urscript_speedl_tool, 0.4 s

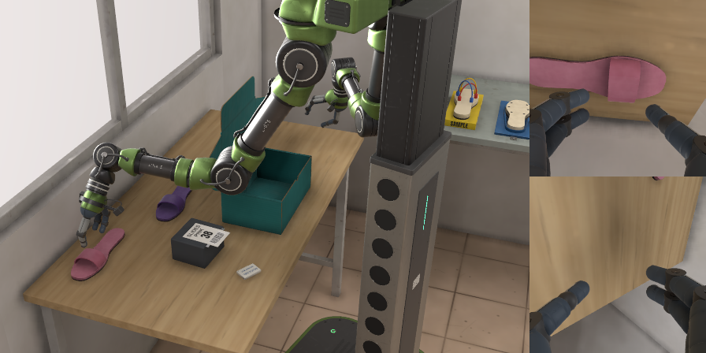R 188 1154 2349, -60 75 28, -74 -66 17, 60, tips 0 -39 145, 12 38 146, -12 38 146. L -490 1151 1605, -20 98 6, -33 0 -95, 59, tips 0 39 145, 12 -38 146, -12 -38 146. Base. Camera 1255, 0 51 86, 100 0 0

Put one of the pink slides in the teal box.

speedl(in_tool([-0.001, 0.001, 0.001, 0.00, 0.00, 0.00]), a=5) # right
rq_move(133) # right
set_thumb([0.000, 0.000, 0.000]) # right
set_index([0.000, 0.000, 0.000]) # right
set_middle([0.000, 0.000, 0.000]) # right
speedl(in_tool([0.004, 0.007, 0.062, 0.00, 0.00, 0.00]), a=5) # left
rq_move(134) # left
set_thumb([0.000, 0.000, 0.000]) # left
set_index([0.000, 0.000, 0.000]) # left
set_middle([0.000, 0.000, 0.000]) # left
set_base([0.000, 0.000, 0.000])
